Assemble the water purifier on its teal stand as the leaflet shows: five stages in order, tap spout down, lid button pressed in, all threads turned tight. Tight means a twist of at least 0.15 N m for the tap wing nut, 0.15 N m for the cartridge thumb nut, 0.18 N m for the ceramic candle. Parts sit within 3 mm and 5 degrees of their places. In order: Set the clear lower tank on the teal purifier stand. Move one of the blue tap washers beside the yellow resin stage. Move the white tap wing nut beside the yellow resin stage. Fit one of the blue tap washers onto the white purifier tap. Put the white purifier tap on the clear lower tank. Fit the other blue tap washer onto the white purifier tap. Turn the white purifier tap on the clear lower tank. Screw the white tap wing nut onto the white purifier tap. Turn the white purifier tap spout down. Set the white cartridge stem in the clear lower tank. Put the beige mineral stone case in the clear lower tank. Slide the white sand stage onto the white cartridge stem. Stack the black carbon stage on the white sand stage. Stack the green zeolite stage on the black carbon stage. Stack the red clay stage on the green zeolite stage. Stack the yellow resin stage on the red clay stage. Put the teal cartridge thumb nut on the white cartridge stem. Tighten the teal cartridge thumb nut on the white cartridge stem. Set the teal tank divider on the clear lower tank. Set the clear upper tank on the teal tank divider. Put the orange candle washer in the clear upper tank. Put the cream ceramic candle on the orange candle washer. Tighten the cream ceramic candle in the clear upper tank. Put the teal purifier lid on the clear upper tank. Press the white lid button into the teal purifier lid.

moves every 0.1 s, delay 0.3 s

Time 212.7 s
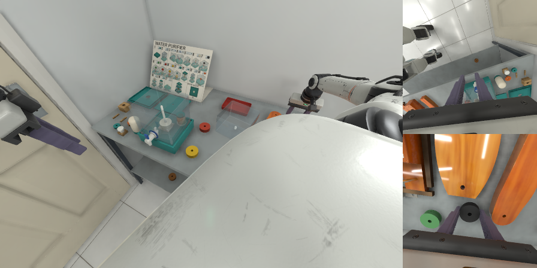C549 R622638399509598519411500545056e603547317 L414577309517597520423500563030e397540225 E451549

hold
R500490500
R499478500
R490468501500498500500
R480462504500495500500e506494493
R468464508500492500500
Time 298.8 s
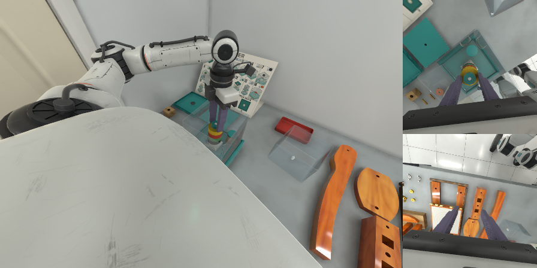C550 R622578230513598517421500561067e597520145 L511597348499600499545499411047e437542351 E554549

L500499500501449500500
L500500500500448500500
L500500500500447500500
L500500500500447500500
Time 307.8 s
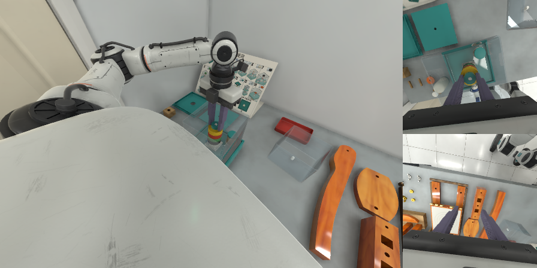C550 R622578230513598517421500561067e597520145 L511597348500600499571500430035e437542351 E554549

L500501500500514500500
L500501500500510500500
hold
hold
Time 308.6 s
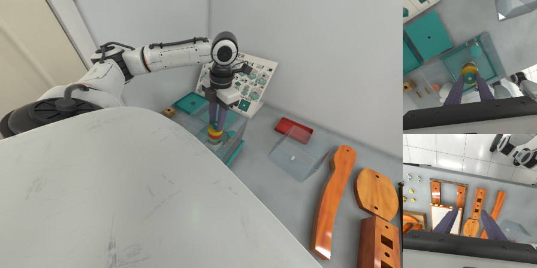C550 R622578230513598517421500562067e597520145 L511597348499600500554500416035e437542351 E554549

hold
hold
L500497500
L500488500
L501477500500499500500
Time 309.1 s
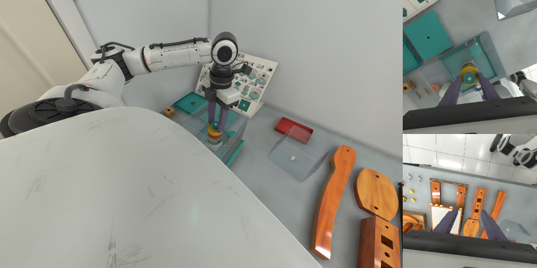C550 R622578230513598517421500562067e597520145 L511598348499600499554499416050e437542351 E554549

L501465502500498500500e508490503
L500460504500496501500
L499468510500490501500
L499480517501484501500
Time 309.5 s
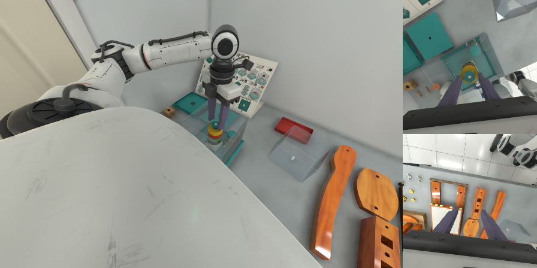C550 R622578230513598517421500562067e597520145 L511592348500600499554499416050e438542351 E554549

L499491523501479501500
L498497527501475501500
L498499532502470501500
L498500536502466501500e503495501
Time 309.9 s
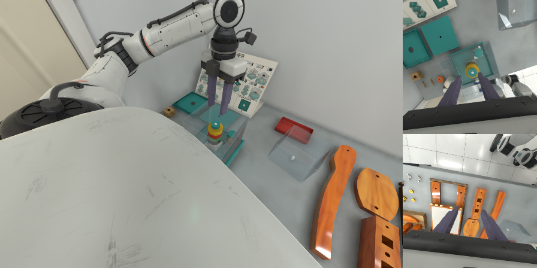C550 R622578230513598517421500561067e597520145 L510578352499600499566500425050e441538353 E554549

L497501538502464502500e503493501
L496500537502464502500e505495501
L497500534503464501500e508497502
L496500533503464501500
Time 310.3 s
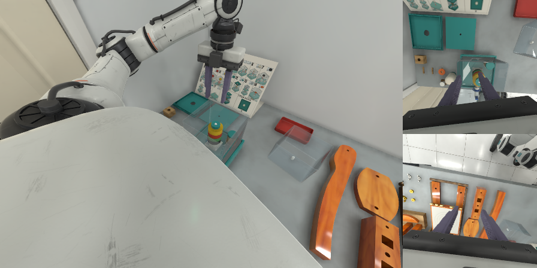C550 R622578230513598517421500561067e597520145 L510578365497600500592502461050e442537353 E554549

L495500530503464501500
L494500527504465501500
L493500525505465501500
L493500524504464500500
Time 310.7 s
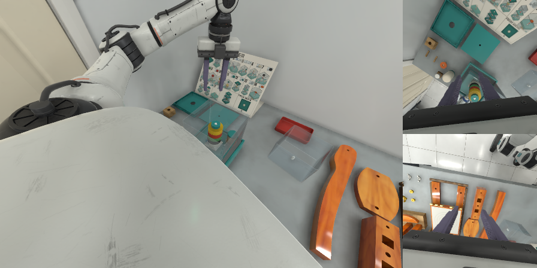C550 R622578230513598517421500562067e597520145 L508577381495600500599505515050e445535354 E554549

L493500522504464500500
L492500520504465501500
L491500520505465501500
L491500520505464500500
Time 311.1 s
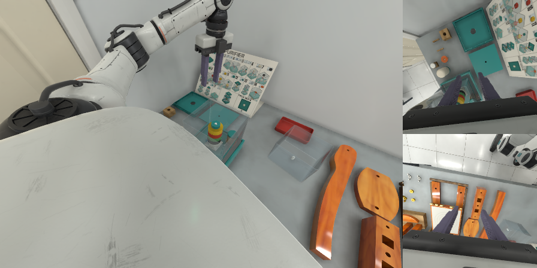C550 R622578230513598517421500562067e597520145 L505577392494600501576504565050e448535354 E554549

L491500519505464500500
L491500519505464500500e504497500
L491500519505465499500e504495501
L491500519505465499500
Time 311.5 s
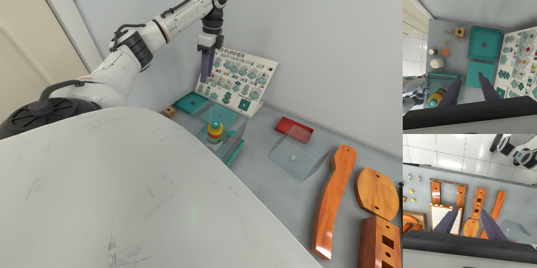C550 R622578230513598517421500561067e597520145 L501577400492600503538500593050e451535354 E554549

L492500520506464499500
L492500520506464499500
L491502519506465499500
L491503518506465499504
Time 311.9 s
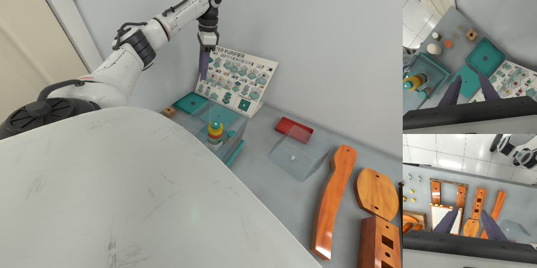C550 R622578230513598517421500562067e597520145 L497578409490599505477493597050e454533354 E554549

L490506516506465499500
L490510515506465499509
L489516513506464498500
L488522510506464498509
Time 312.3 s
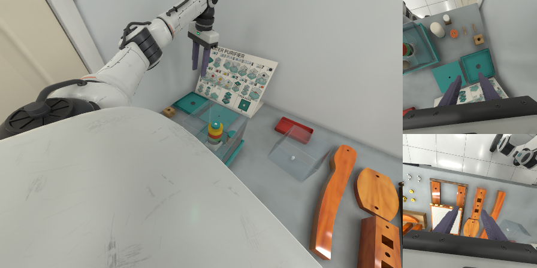C550 R622578230513598517421500562067e597520145 L493578418488599507430487570050e458533355 E554549

L486528507507465498500e486511500
L486534505507465497510
L485540502507465496500
L486543501507465496511
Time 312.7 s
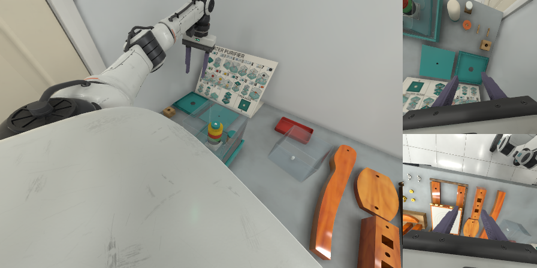C550 R622578230513598517421500561067e597520145 L488585423486599509404485522068e459535355 E554549

L486543500507465497500
L486542500507465497507
L486539500506469497500
L488534500505474497500
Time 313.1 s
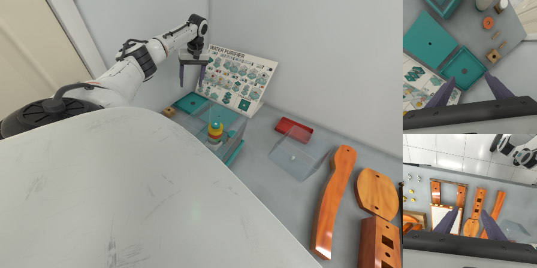C550 R622578230513598517421499561067e597520145 L482602424485598512406489469089e451543354 E554549

L493528500504483498500
L497522500502491499500
L499513500
L500504500500499499503
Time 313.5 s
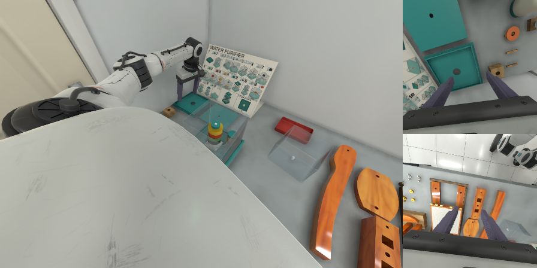C550 R622578230513598517421500561067e597520145 L476619424483598513430497429096e447549352 E554549

hold
hold
hold
hold
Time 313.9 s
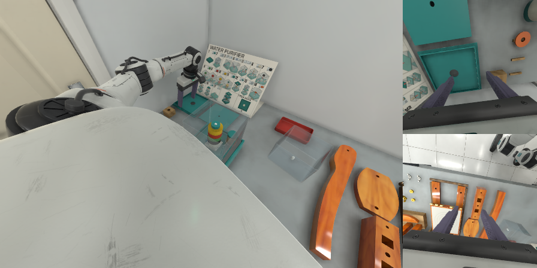C550 R622578230513598517421500562067e597520145 L475626424483598513437499423096e448552352 E554549

hold
L499507501
L500515501
L500523500
L500526500
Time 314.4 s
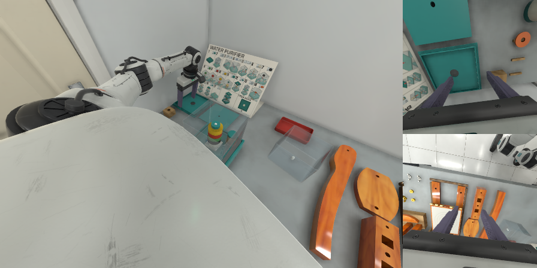C550 R622578230513598517421500562067e597520145 L475625424484598513436500423099e447552352 E554549

L500522501
L501515500
L500507500
hold
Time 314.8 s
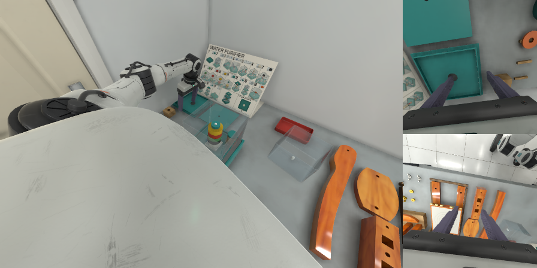C550 R622578230513598517421500561067e597520145 L475634425484598513437500423099e450555351 E554549

hold
L500500500500500500460
L500500500500500500460
L500500500500500500460
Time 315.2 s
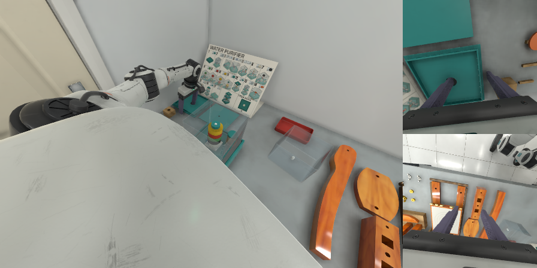C550 R622578230513598517421500561067e597520145 L475638425484598513436500423099e452557351 E554549

L500500500500500500460
L500500500500500500490
L500500500500500500490
L500500500500500500490
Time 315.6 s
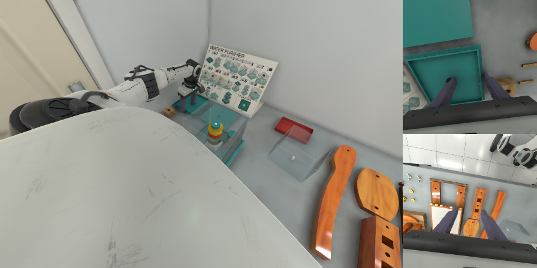C550 R622578230513598517421500562067e597520145 L475638425484598513436500423076e452557351 E554549

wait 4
L500491500
L501480500
L503466498500502500500e485483502
L506455494501503500500
L510452488500505499500
L514452483499507499500
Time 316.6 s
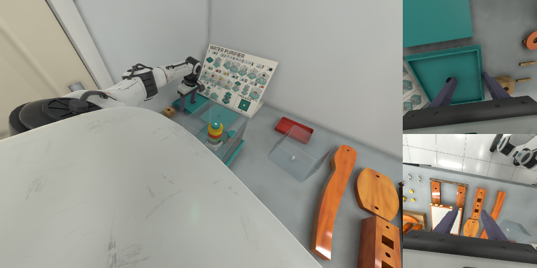C550 R622578230513598517421500562067e597520145 L475635424483598513436499423076e450555351 E554549

L516452481500507500500
L516452481500507500500
L516452482499508500500
L517453481499508500500
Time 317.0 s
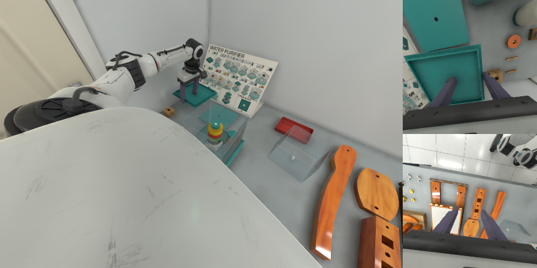C550 R622578230513598517421500562067e597520145 L479615420485598515431500428076e442547352 E554549

L519455478500509500500
L522458475500510499500
L526465471500512499500
L530474466499514500500e508494502
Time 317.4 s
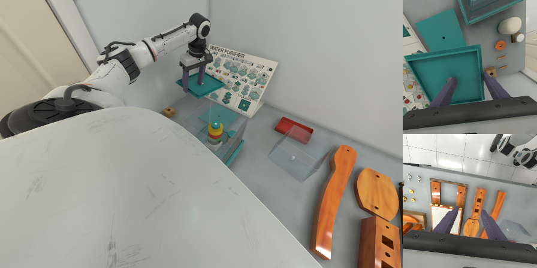C550 R622578230513598517421500562067e597520145 L486594412486598516423500437076e440542352 E554549

L533484462499516500500e508495502
L535492460500517500500e508494502
L535498459500517500500e509494502
L535499459499517499500e511495502
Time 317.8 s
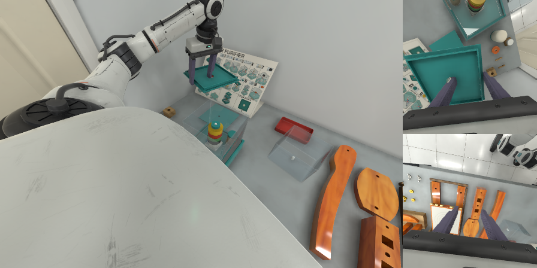C550 R622578230513598517421500562067e597520145 L495580401489598519414500449076e442540353 E554549

L536500458499517499500e515492503
L536500459499517499500e516491502
L534499460499516499500e521492502
L532500462499515499500e521491502
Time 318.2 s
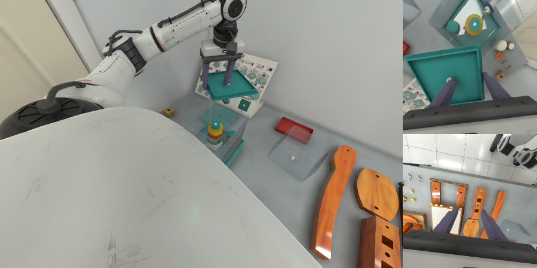C550 R622578230513598517421500562067e597520145 L510577384493598521404499473076e447537354 E554549

Re500502501 L525500470500512500500e517491501
L517499480500509499500e512494500
L509499490e505499500
Le500500500
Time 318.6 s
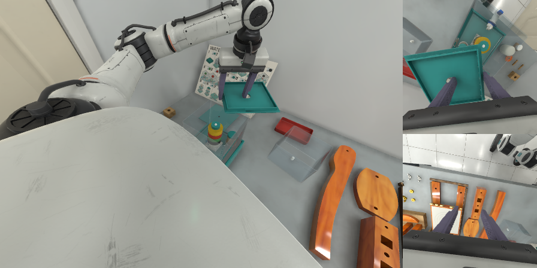C550 R622578230513598517421500562067e597520145 L527578364500598521400500500076e455534355 E554549

hold
hold
hold
B500500507
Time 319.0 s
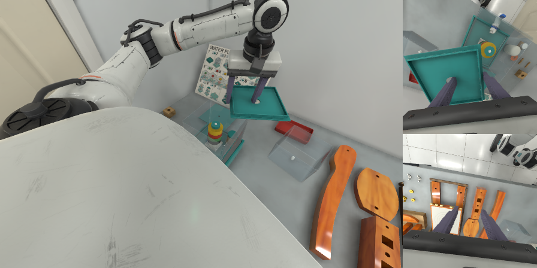C550 R622578230513598517421500561067e597520145 L532577359502598521400500508076e459532354 E554549

B500500521
L499500500 B500500536
R499500502 B500500549
B500500559
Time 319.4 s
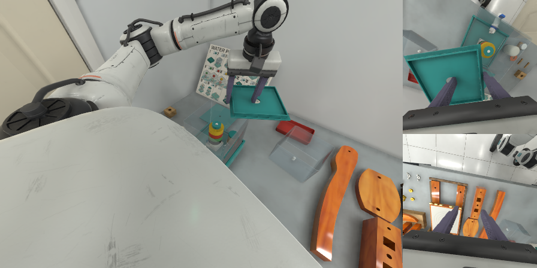C550 R622578230513598517421499562067e596520145 L532577359502598521400500508076e460532355 E554549

L499499500 B500500566
B500500570
R500499500 L499499500 B500500572
B500500570
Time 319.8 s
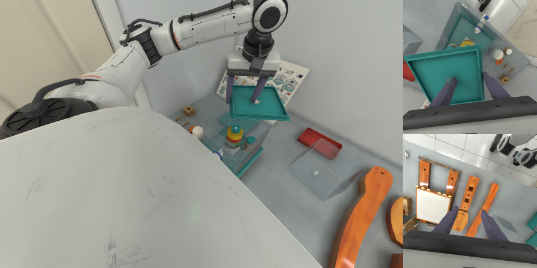C550 R622578230513598517421499561067e597520146 L531577359502598521400500508076e458532355 E554549

B500500564
B500500555
B500500544
L501499499 B500500531
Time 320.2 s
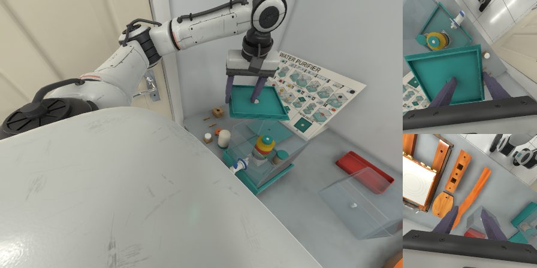C550 R622578230513598517421500561067e595520143 L531577359502598521400500508076e461532355 E554549

R500500499 B500500517
R500501498 L502499499
hold
hold
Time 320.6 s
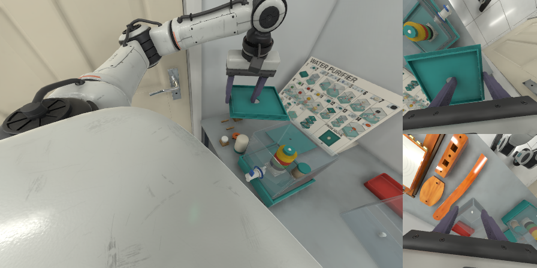C550 R622578230513598517421500562067e597520146 L531577359502598521400500508076e458532354 E554549

hold
hold
L506501489500495500500
Re500500500 L514502477500490500500e520491499
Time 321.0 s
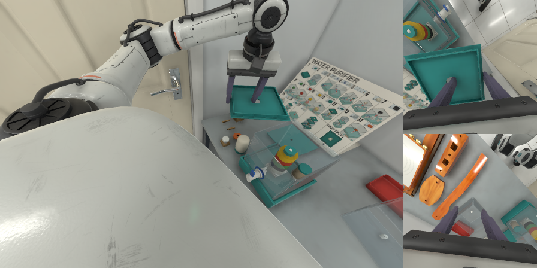C550 R622578230513598517421500562067e597520145 L531577359502598521400500508076e459532355 E554549

L521504466500486500500e528482497
L525504460500483499500e534478494
L526505457499481499500e540478490
L526504458499481499500e541482487
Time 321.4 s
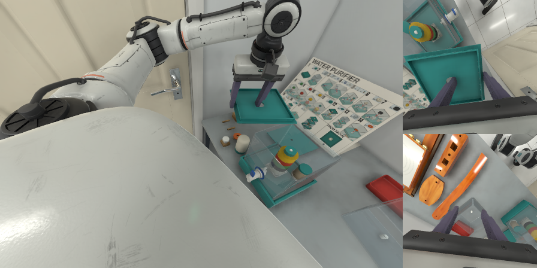C550 R622578230513598517421500562067e597520145 L535578352499598522400500497076e463530354 E554549

L522503464500484499500e534490488
L516502473500488499500
L509501485499494499500
hold
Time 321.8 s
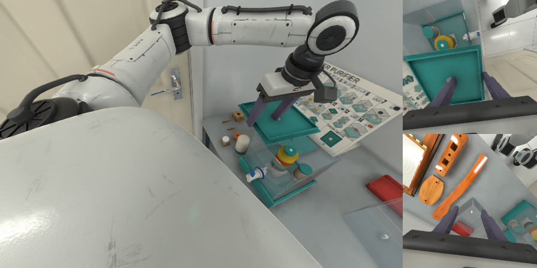C550 R622578230513598517421500562067e597520145 L545580336494598520404499473076e480521350 E554549

hold
hold
L504499491500500500500e506493496
L507499481499500501500e513488492
